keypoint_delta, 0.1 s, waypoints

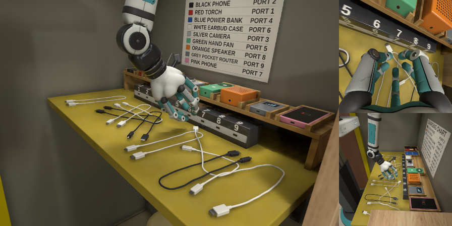R 64 222 648, 59 76 25, 16 20 -97, 32, tips 0 -24 147, 23 -7 146, 14 20 146, -14 19 146, -23 -8 146. Base. Camera 300, 2 34 94, 100 -5 0

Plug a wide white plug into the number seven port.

R518509488471495535498498534t500499500i500500500m500500500r500500500l500500500 B500500500
